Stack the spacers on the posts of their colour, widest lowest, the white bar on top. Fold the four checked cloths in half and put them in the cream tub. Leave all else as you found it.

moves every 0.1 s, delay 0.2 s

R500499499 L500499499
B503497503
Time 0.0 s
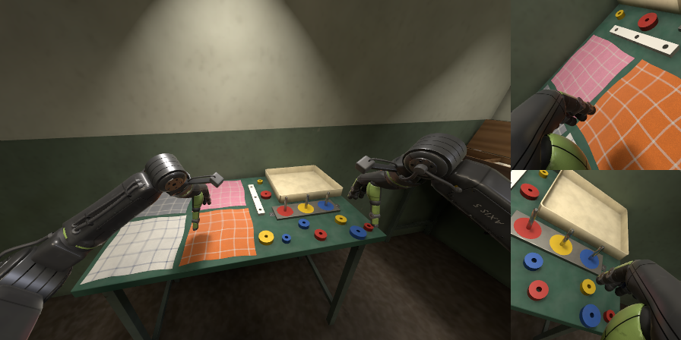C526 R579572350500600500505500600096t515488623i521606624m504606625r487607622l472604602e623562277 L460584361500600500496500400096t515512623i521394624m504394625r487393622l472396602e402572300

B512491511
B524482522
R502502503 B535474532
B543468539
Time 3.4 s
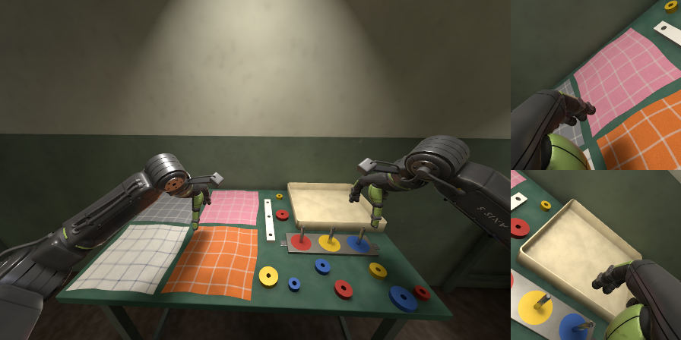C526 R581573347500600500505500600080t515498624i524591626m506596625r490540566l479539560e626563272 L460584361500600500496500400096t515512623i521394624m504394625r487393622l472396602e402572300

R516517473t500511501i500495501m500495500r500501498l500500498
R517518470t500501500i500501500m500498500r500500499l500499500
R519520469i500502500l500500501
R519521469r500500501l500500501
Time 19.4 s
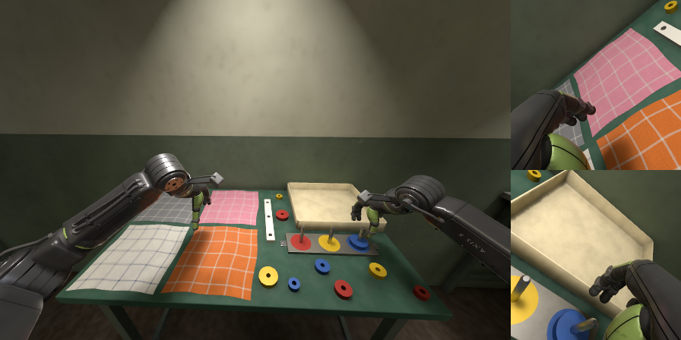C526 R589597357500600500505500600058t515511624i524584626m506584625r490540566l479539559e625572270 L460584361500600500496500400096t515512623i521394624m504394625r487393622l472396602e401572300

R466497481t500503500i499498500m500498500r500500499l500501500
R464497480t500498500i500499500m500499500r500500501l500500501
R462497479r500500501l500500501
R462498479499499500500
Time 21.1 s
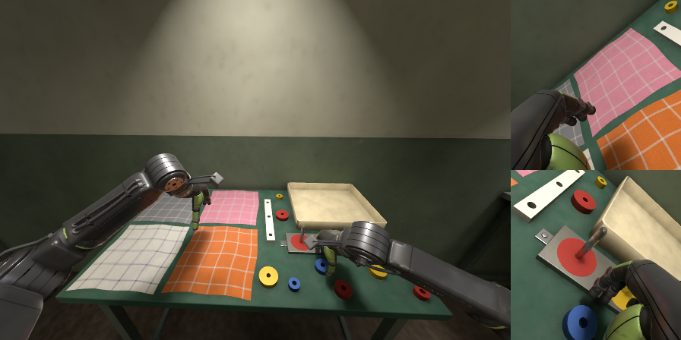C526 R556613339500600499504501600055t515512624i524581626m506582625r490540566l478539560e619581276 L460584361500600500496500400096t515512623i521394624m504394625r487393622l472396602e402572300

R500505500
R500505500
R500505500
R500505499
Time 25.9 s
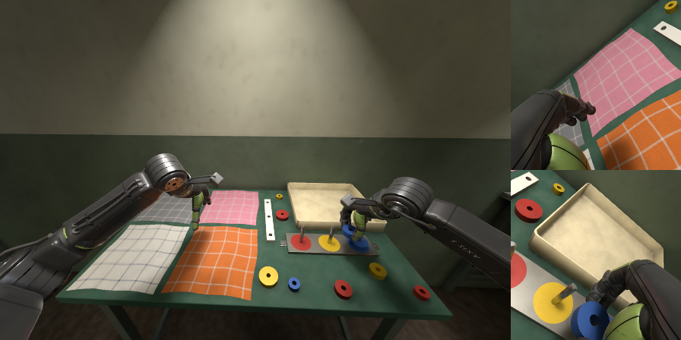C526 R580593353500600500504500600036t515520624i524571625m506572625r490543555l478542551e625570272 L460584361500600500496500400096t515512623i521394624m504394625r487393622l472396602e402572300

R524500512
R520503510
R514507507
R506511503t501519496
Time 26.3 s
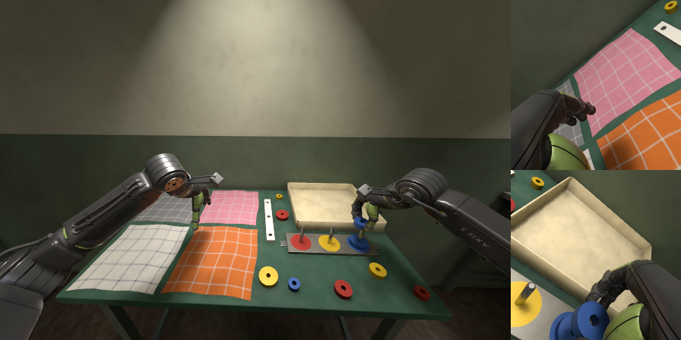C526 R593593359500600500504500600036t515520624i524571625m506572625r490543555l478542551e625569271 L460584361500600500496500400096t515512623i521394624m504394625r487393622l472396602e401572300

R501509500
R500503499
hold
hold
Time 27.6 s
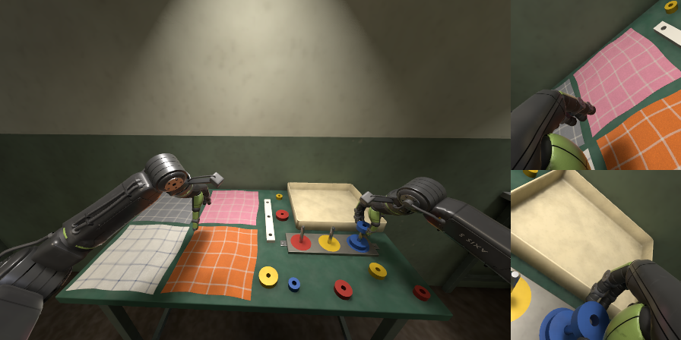C526 R595599360500600500504500600036t515520624i524571625m506572625r490543555l478542551e626571269 L460584361500600500496500400096t515512623i521394624m504394625r487393622l472396602e401572300

R500504499t500519496m501491498
R500504499
R499505499
R499505499
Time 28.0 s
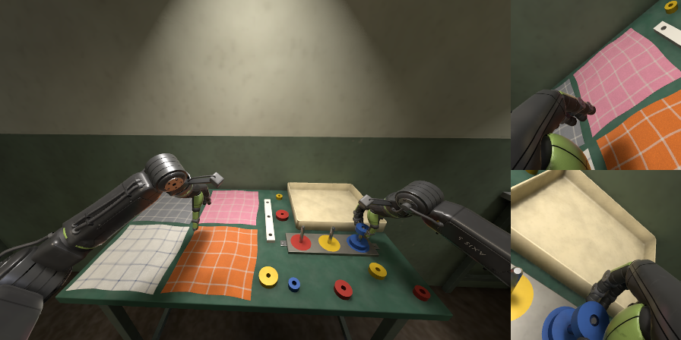C526 R595602360500600500504500600036t515520624i524571625m506572625r490543555l478542551e626572269 L460584361500600500496500400096t515512623i521394624m504394625r487393622l472396602e401572300

R499504499
R499504499
R499504499
R500504499t502519496m499490497
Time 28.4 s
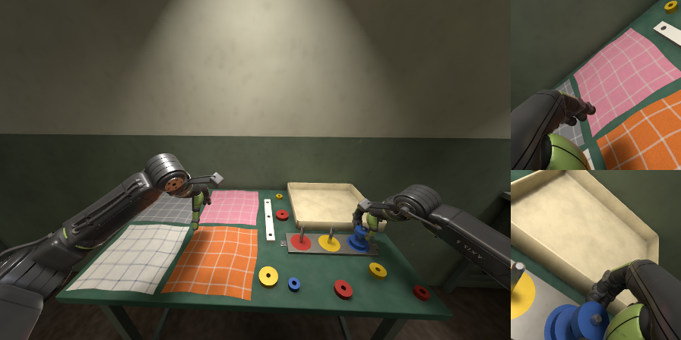C526 R595604360500600500504500600036t514520624i524571625m507572625r490543555l478542551e626573268 L460584361500600500496500400096t515512623i521394624m504394625r487393622l472396602e401572300

R500504499
R499504499
R499504499
R499504499
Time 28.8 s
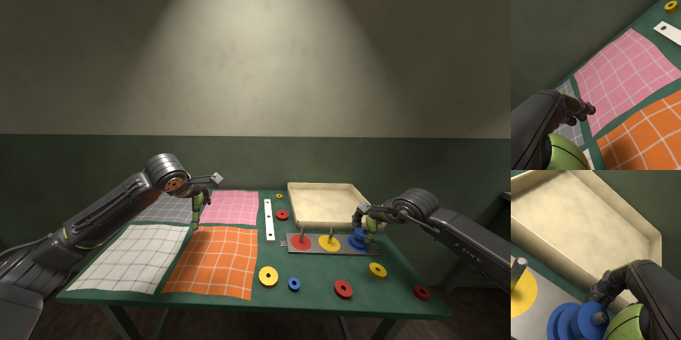C526 R595607360500600500504500600036t514520624i524571625m506572625r490543555l478542551e626574268 L460584361500600500496500400096t515512623i521394624m504394625r487393622l472396602e401572300

R500504499t503520496
R500504499
R500504499
R499504499
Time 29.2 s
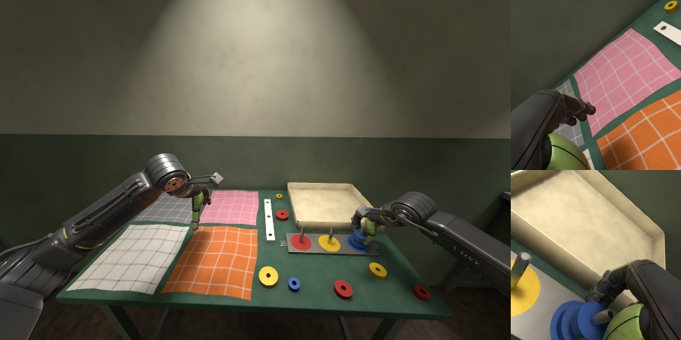C526 R595609360500600500504500600036t515520624i524571625m506572625r490543555l478542551e626574267 L460584361500600500496500400096t515512623i521394624m504394625r487393622l472396602e401572300

R499504499
R499505499
R499505499
R499504499
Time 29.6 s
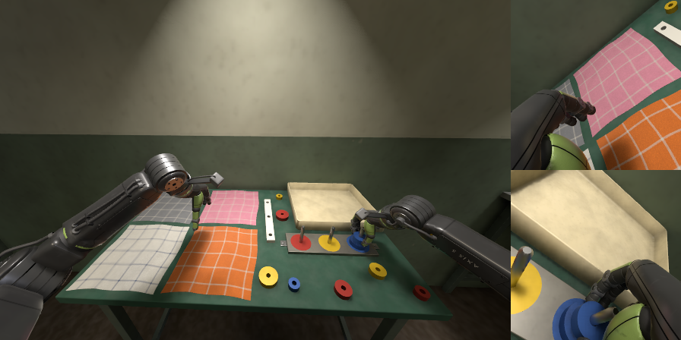C526 R595612360500600500504500600036t515520624i524571625m506572625r490543555l478542551e626575267 L460584361500600500496500400096t515512623i521394624m504394625r487393622l472396602e401572300

R499498499
hold
hold
R500499499
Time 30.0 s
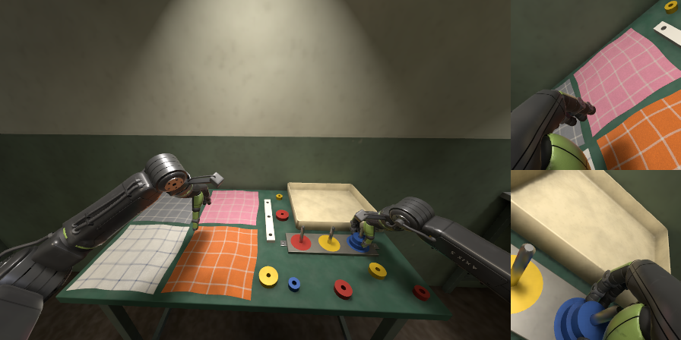C526 R595612360500600500504500600036t515520624i524571625m506572625r490543555l478542551e626575267 L460584361500600500496500400096t515512623i521394624m504394625r487393622l472396602e402572300

hold
hold
Rt501513497i499494498m500494498
Rt500503500i500499500m500498500
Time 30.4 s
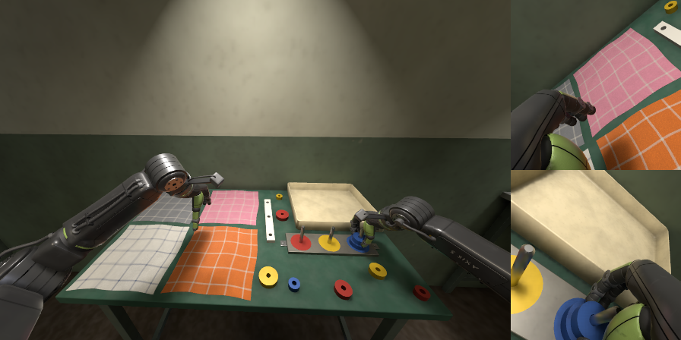C526 R595612360500600500504500600038t516519625i524572625m506573625r490543555l478542551e626575267 L460584361500600500496500400096t515512623i521394624m504394625r487393622l472396602e402572300

Rt500498500i500502500m500502500
Rt500497500i500503500m500504500
Rt500494500i500507500m500507500r500500501l500500501
Rt500491500i500510500m500508500r500499504l500498504
R499499499t500494500i500507500r500497505l500499503
Rt500498500r500498506l501498505
Rr500499503l501500503
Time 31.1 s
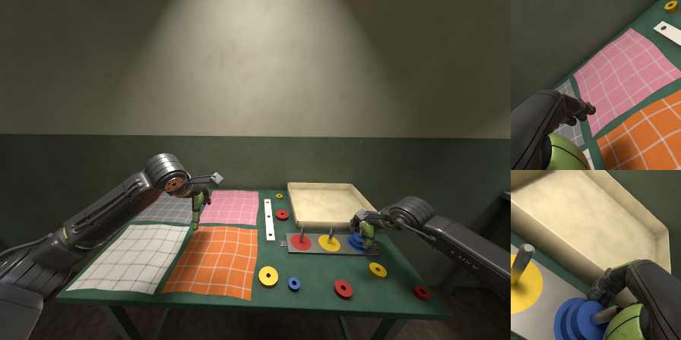C526 R595612360500600500504500600053t515512625i524580625m506580625r490542558l478541553e626575267 L460584361500600500496500400096t515512623i521394624m504394625r487393622l472396602e401572300

Rr500500502l500500503
R499496499r500500502l500500502
R499488499
R500480499r500500502l501500501
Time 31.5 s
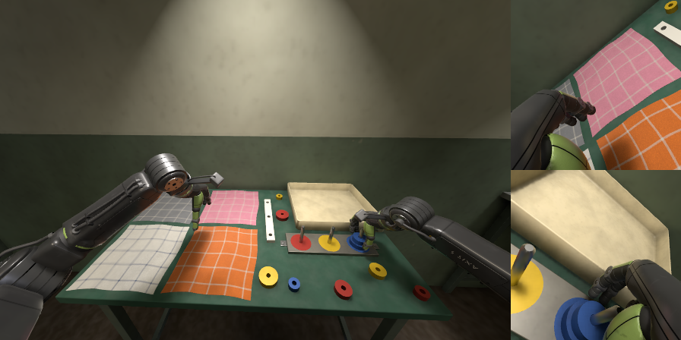C526 R595612360500600500504500600055t515512625i524582625m506582625r490540562l478540557e626575267 L460584361500600500496500400096t515512623i521394624m504394625r487393622l472396602e401572300

R500473499r500500502l501500501
R500471500499500500500r500500502
R499473500
R499480499l500499501
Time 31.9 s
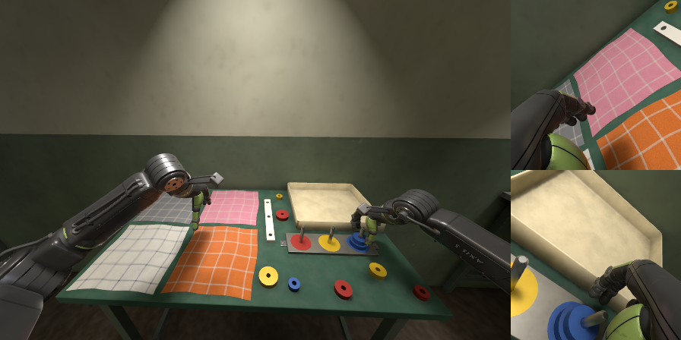C526 R595604360500600500504500600055t515512625i524582625m506582625r490540565l479540558e626572269 L460584361500600500496500400096t515512623i521394624m504394625r487393622l472396602e401572300

R499489499
hold
hold
R494499496t500502500i500497500m500498500
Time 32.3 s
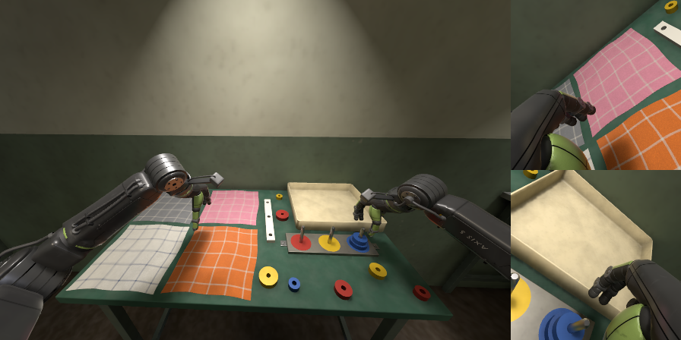C526 R594597360500600499504501600055t515512625i524582625m506582625r490540566l479539560e626570270 L460584361500600500496500400096t515512623i521394624m504394625r487393622l472396602e402572300

R487498492t500505500i500495500m500495500
R482498489i500495500
R479498487t500504500i500496500m500496500
R475498485t500505500i499497500
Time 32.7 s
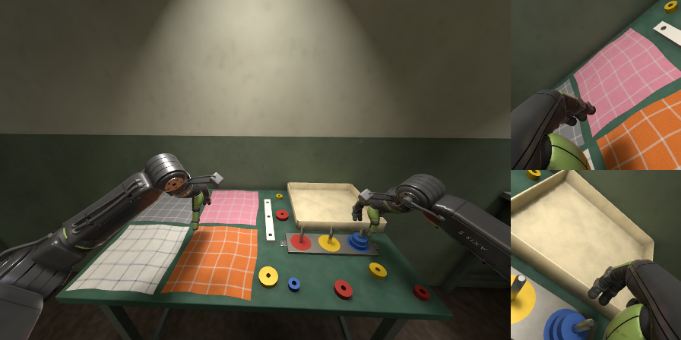C526 R591597358500600499504501600049t515514625i524578625m506579625r490540566l479539560e626571270 L460584361500600500496500400096t515512623i521394624m504394625r487393622l472396602e401572300

R472498484t499502500i500499500
R469498483t500506499i499497499m500496499r500500499l500500499
R466498481t500499500i500501500m500499500r500500501l501500500
R465498480i500501500r500500501
